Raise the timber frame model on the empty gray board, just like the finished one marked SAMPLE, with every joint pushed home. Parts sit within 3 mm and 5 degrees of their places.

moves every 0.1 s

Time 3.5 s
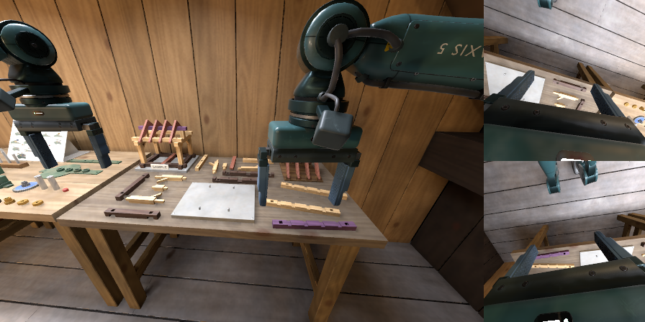C525 R523543305499600500400499499110e595500284 L411539331500600499400500500110e389496260 E499525

hold
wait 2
L500500500501501499500
L499500499503502498500e497500494
L499500499504503498500
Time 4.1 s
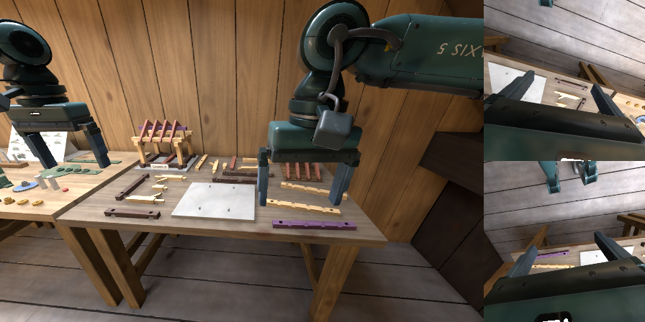C525 R523543305499600500400499499110e595500284 L411539330501600502400501502110e388496258 E499525

L500500499504504497500e496500491
L499501499505505497500e496499489
L500501498506506496500e494500487
L501501498507506495500e493502485
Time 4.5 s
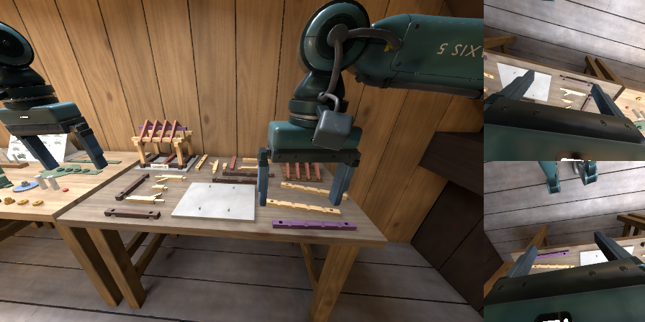C525 R523543305499600500400499499110e595500284 L411540330507599510401506510110e386496254 E499525

L501501498508507495500e492503484
L502501498509508495500e492504482
L503501498510509494500e491505481
L505502498511509493500e490507480
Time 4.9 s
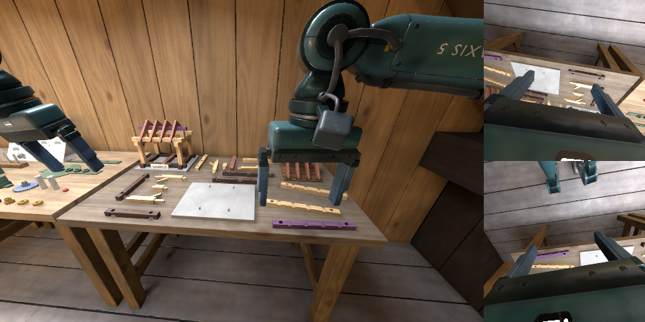C525 R523543305499600500400499499110e595500284 L412540329518596522404512524110e382498246 E499525

L507502498512510492500e490509479
L509501498514511492500e489512479
L512500498515511492500e489513479
L515499497516511492500e489515479
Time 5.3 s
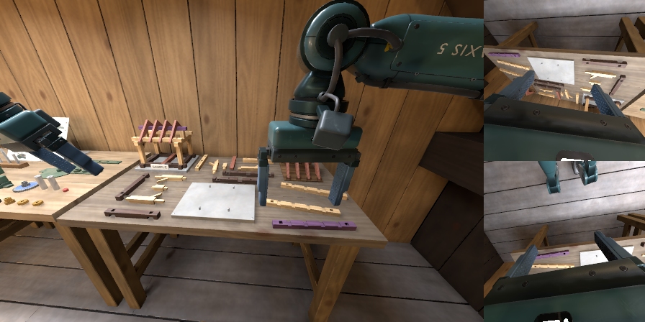C525 R523543305499600500400499499110e595500284 L417541328534586537411517542110e378502237 E499525

L518498497517512491500e489517480
L520497499519512492500e489520482
L519495500521511493500e489522483
L517493502523510494500e490524485
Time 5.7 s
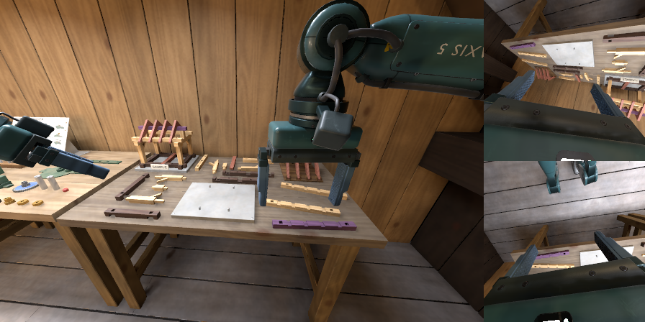C525 R523543305499600500400499499110e595500284 L425539327551568553422511561110e373511228 E499525

L512490506525508496500e490525488
L505488512528505500500e491526491
L496484519531502505500
L486480524535499510500
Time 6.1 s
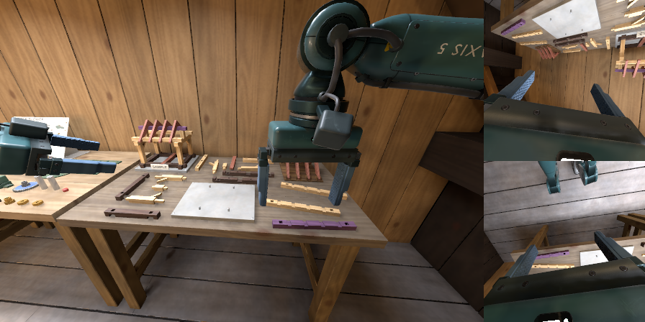C525 R523543305499600500400499499110e595500284 L426533334554541574426480565110e369522224 E499525

L477476527537496514500e493526499
L474474525536494516500e494525503
L475473522535494518500e495522504
L479472517533494520500e497516506
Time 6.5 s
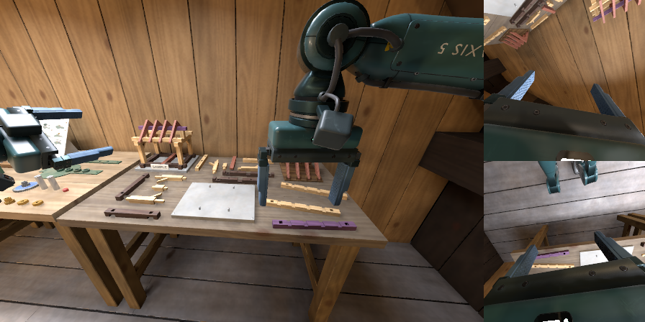C525 R523543305499600500400499499110e595500284 L417523343543511589432439540110e366532225 E499525

L484472512532495521500e496514507
Re500500501 L490472508532496522500e498515508
L498474504532497523500e497513510
L506476499532499524500e497512511
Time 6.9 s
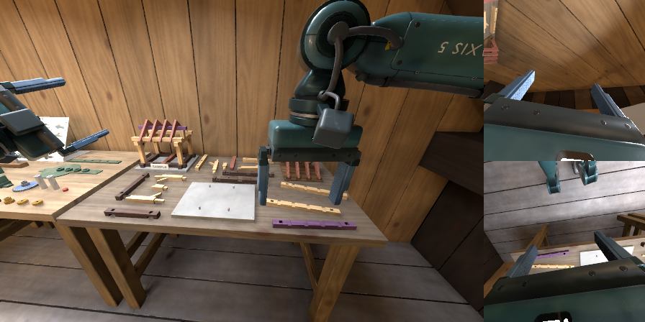C525 R523542305499600500400499499110e595500284 L413509347541476588461408493110e365538229 E499525

L514480495531500525500e498510512
L523483491531502527500e499508514
L529490489530503527500e500509515
L534496486529505528500e500508516
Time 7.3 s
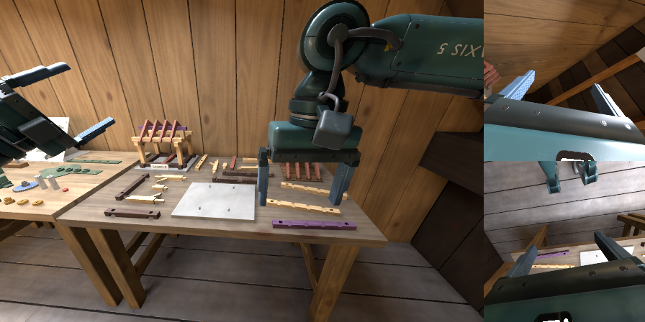C525 R523543305499600500400499499110e595500284 L424503343558458570496413451110e365543235 E499525

L538503483528507528500e501506516
Re500498499 L541511481528509529500e501502516
L541519481527510530500e502500516
Re500499499 L545526477529511534500e502498518
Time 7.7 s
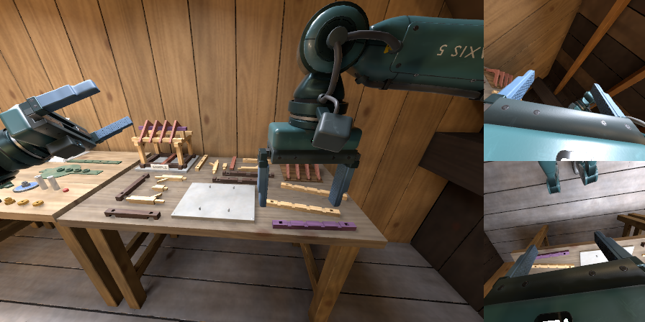C525 R523543305499600500400499499110e595500284 L441509334583465544519445419110e365545242 E499525

Re500499498 L540535479525512533500e502496516
L532540481522512531500e504496515
L526545483521513531500e504494514
L519549485519514532500e503492513
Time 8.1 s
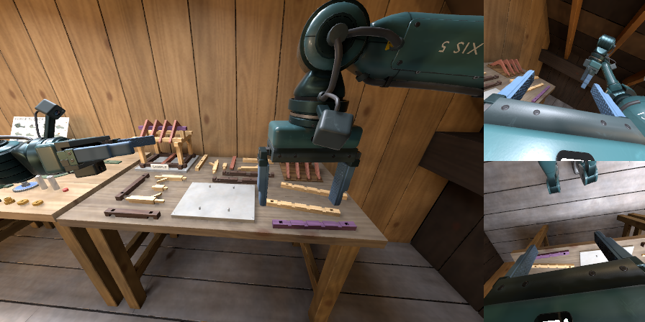C525 R523543305499600500400499499110e595499283 L454527326598497519519486403110e367542249 E499525

L511550487517513532500e504490513
L504551490515513531500e503492511
L497550492514513531500e504489511
L489548495512512530500e503489508
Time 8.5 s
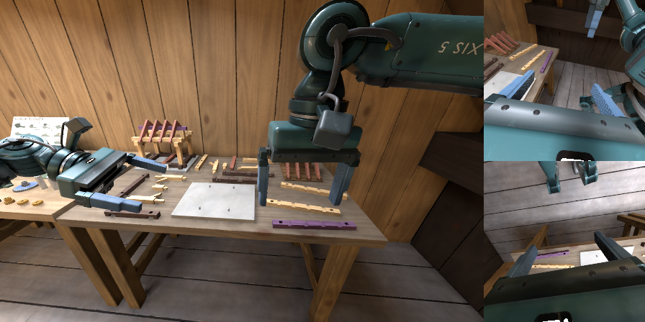C525 R523543305499600500400499499110e595499283 L454549321592540504499513401110e368538254 E499525

L482544497511512530500e504488509
L476541499509511529500e504488508
L472536501507510528500e504490508
L469531501506509527500e504488506
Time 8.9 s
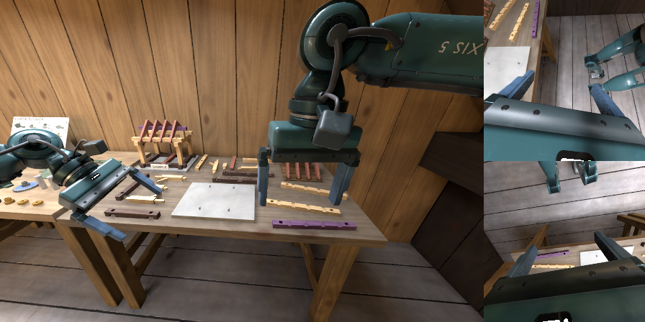C525 R523543305499600500400499499110e595499283 L443566321567574498475521405110e370534257 E499525

L467526502505508526500e503487503
L466519503505507524500e503490503
L466515504504506523500e503492504
L467511504502505521500e503491503
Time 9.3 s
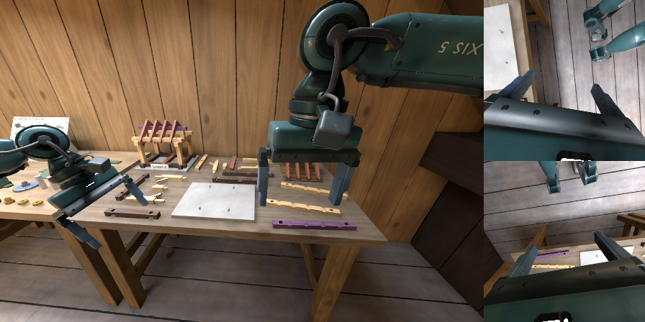C525 R523543305499600500400499499110e595499283 L429574323538593499459515410110e371529258 E499525

L468508503501504519500e503490502
L470505503502503517500e503491501
L473503503501502516500
L477501502501502514500
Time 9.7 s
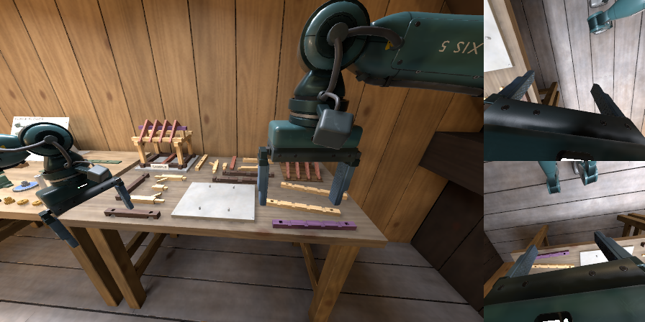C525 R523543305499600500400499499110e595499283 L416576324514599499452506412110e372525259 E499525

L481499502501502511500
L484499501500501509500
L487499501500500507500e502494501
L492499501500500504500
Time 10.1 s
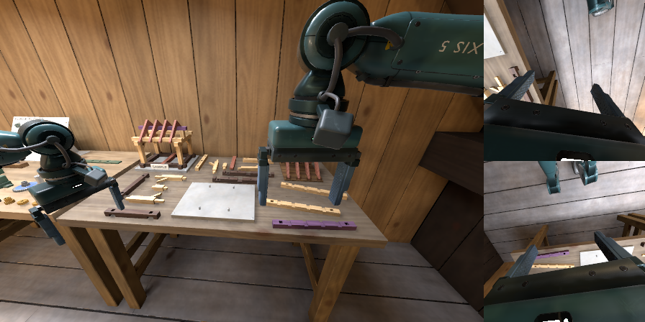C525 R523543305499600500400499499110e595499283 L410576325502600500451501413110e373524259 E499525

L496499500500500502500
hold
hold
hold
B503499502
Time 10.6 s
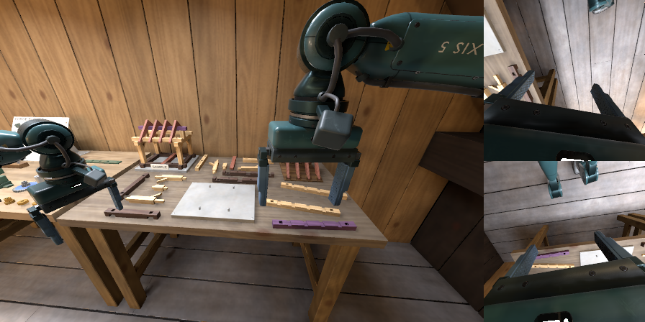C525 R523543305499600500400499499110e595499283 L409576325500600500451500413110e373524259 E499525

B511497508
B522494516
B533492523
B542490529
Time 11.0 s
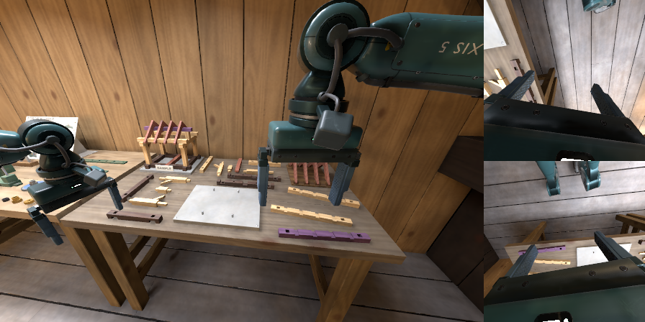C525 R523543305499600500400499499110e595499280 L409575325500600500451500413110e372524258 E499525

B550488534
B556486539
B560486542
B563486545
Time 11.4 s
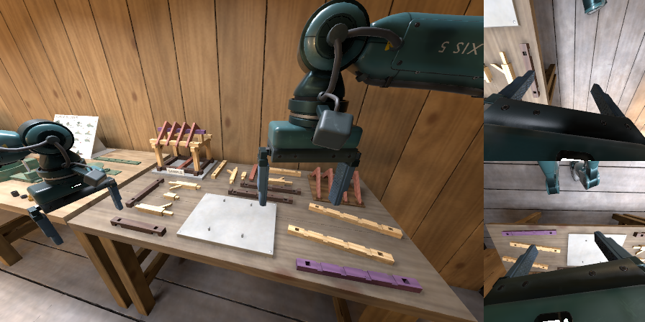C525 R523543305499600500400499499110e595499283 L409575325500600500451500413110e372524259 E499525

B566485546
B566485546
B562486543
B558487541
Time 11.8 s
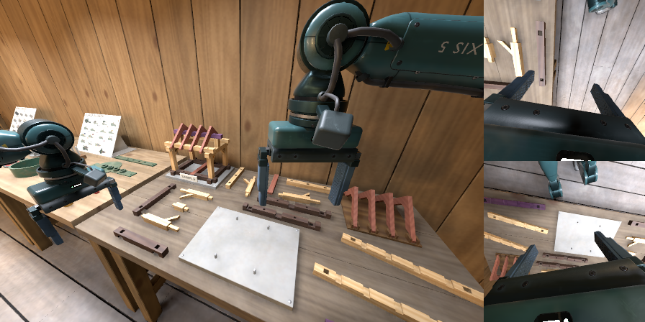C525 R523543305499600500400499499110e595499279 L409576325500600500451500413110e372524258 E499525

B552488537
L500500500 B545489532
B538490527
B528493520
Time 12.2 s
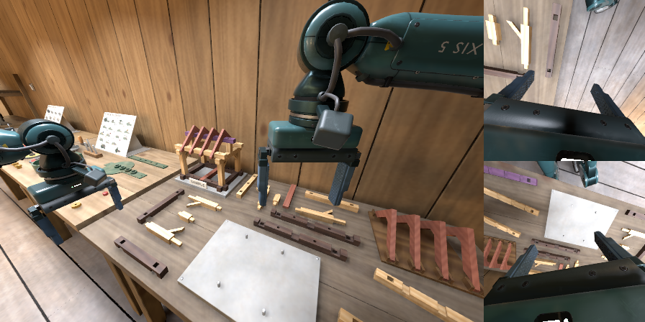C525 R523543305499600499400499499110e595499281 L409576325500600500451500413110e372524258 E499525

B518496513
B508498506
hold
hold
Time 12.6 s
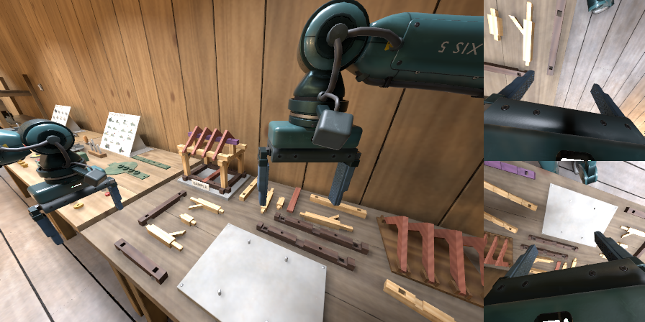C525 R523543305499600500400499499110e595499284 L409576325500600500451500413110e373524259 E499525

hold
hold
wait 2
E499501
E490516
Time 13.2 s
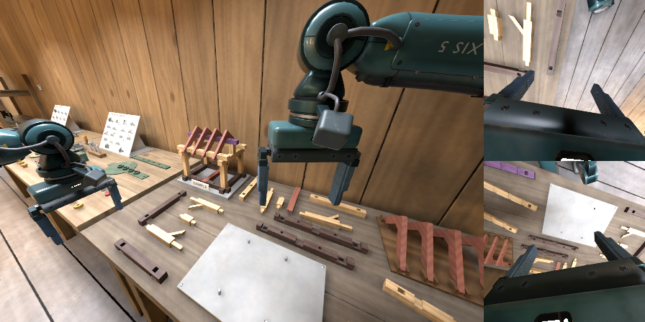C525 R523543305499600500400499499110e595499284 L409576325500600500451500413110e373523259 E499525

E473543
E456571
E448584
E455574
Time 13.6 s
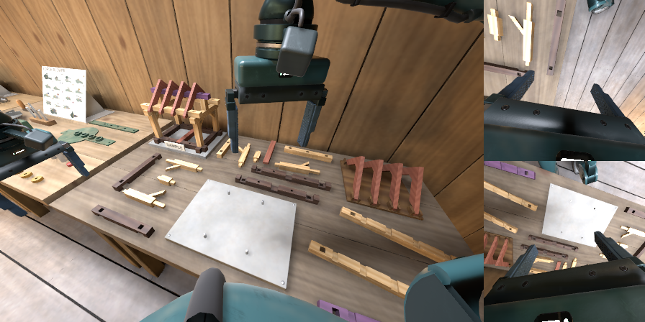C541 R509537311499600500402499481110e584493302 L393570310500600500467500406110e369518239 E489541

E471547
hold
hold
hold
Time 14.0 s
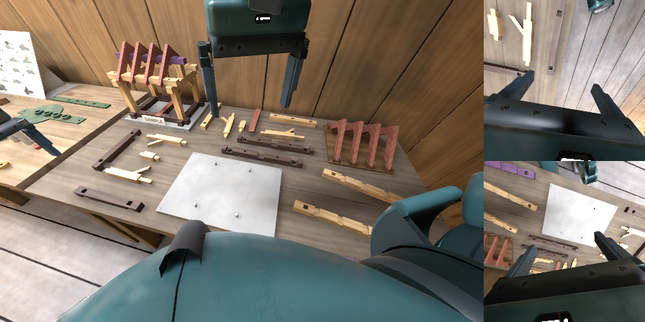C548 R503535312499600499403499474110e578491309 L388567303500600500474500404110e369515231 E485548

hold
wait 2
R501502503500503500460
R502506506500506500460
R505510512500511500460
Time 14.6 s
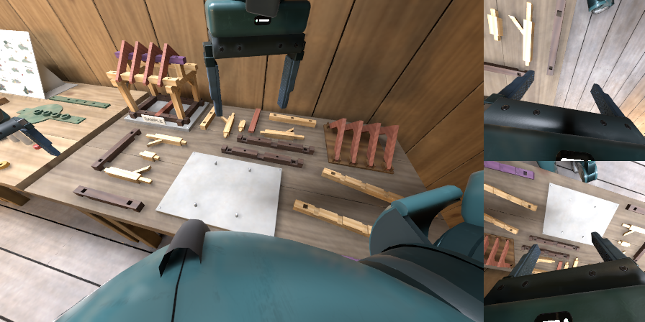C548 R504535313499600500403499477100e579491309 L388567303500600500474500403110e369515231 E485548

R507514517500515500460
R507516520500518500460
R507516520500519500467
R507517520500519500500e505504501
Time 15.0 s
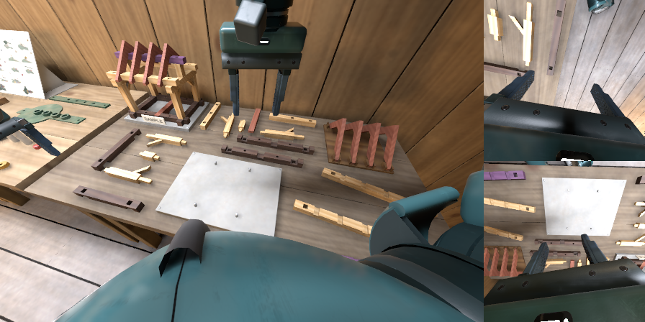C548 R507542322499600499400499504059e581495311 L388567303500600500474500403110e369515231 E485548

R508517520500519500500
R508517520500519500500
R507517520500519500500
R507517520501518500500
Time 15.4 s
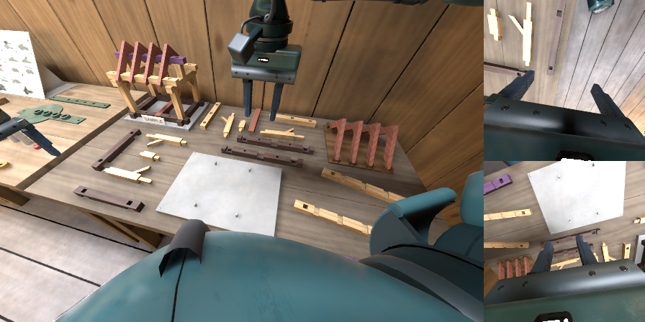C548 R510549330499600499404500529044e583497311 L388568303500600500474500403110e369515231 E485548

R507517520501518499500
R507517520500519500500
R507518520500519500500e501504502
R508518519500519500500
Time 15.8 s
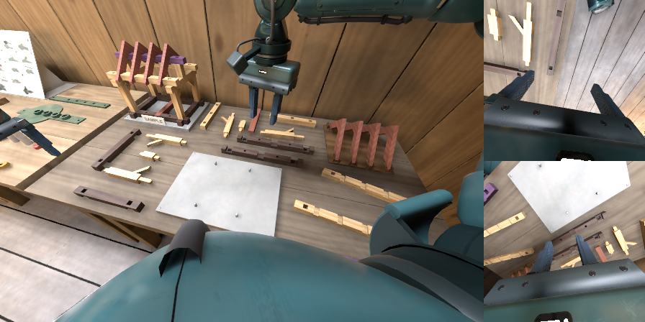C548 R513558339500600499418500558044e584500313 L388568303500600500474500403110e369515231 E485548

R507517519501519500500
R507517520501518500500
R508518520500519500500
R508518519500519500500
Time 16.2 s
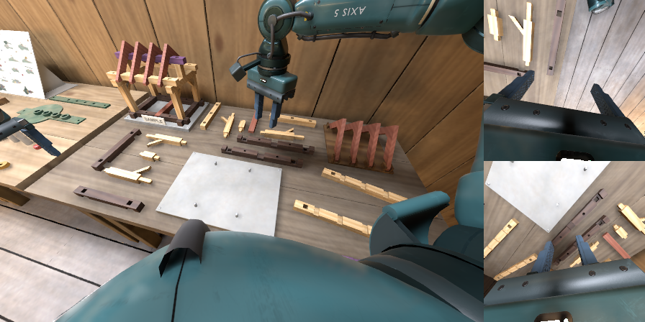C548 R516565348500600500438500578044e584503315 L388568303500600500474500403110e369515231 E485548

R507519519500519500500
R507518519500519500500
R507519519500519500500e495504504
R507519519501519499500
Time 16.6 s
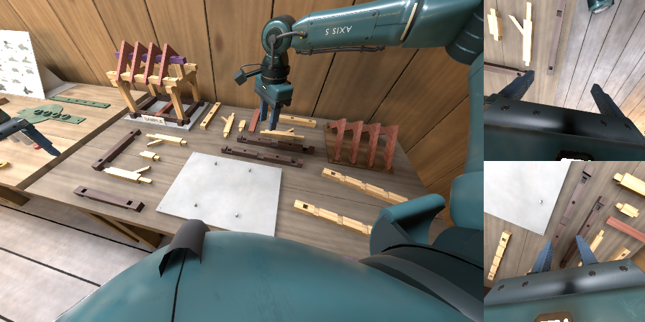C548 R519573355500600499460501592044e583506317 L388568303500600500474500403110e369515231 E485548

R506518519501518499500
R506519518500518500500
R507520518500519500500
R507520517501519500500
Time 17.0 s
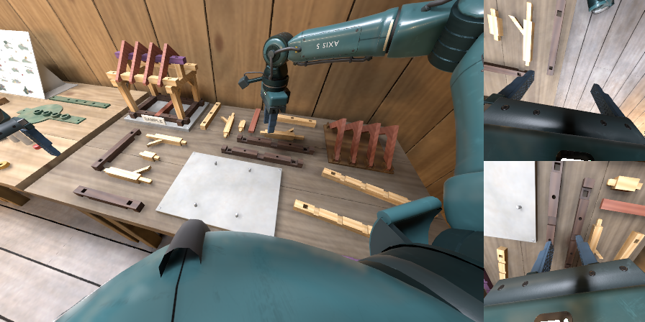C548 R522581363500600499487501599044e580509319 L388567303500600500474500403110e369515231 E485548

R506521517501519500500
R505521514501518500500e499517506
R504521512500517500500
R504516508500513500500
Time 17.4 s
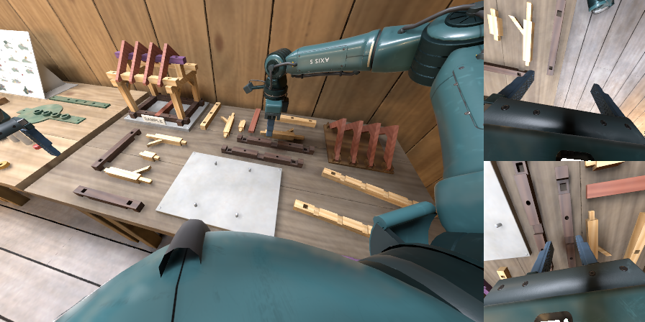C548 R525591371500600499519501598044e579516322 L388567303500600500474500403110e369515231 E485548

R501510504501507500500
R500505502501503500500
hold
hold
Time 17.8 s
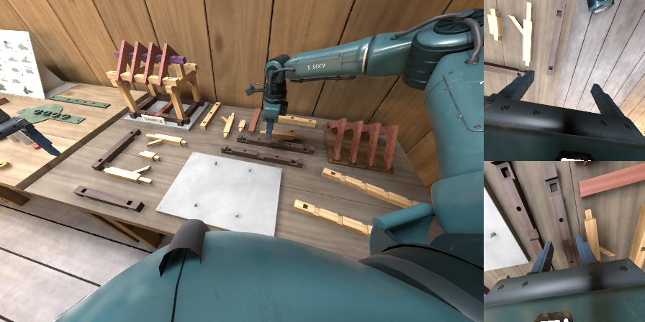C548 R525594372500600500525500597044e578517323 L388567303500600500474500403110e369515231 E485548

hold
R499509500
R498519501
R498526501
